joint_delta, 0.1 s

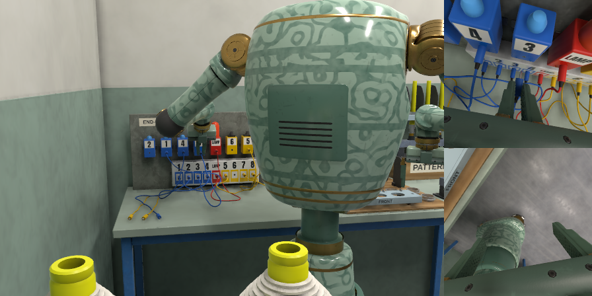R joints 36 49 -57 115 88 -110 90, 363 -241 133, 0 0 -100, 0 -100 0, 110. L joints -10 49 19 101 61 -87 57, 395 586 179, 40 29 -87, 57 -82 -1, 11. Torso joints 415. Base. Camera -1039 -239 470, 88 45 -17, 45 -89 -1

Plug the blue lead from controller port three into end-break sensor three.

L521505487478500505493489 B500500500
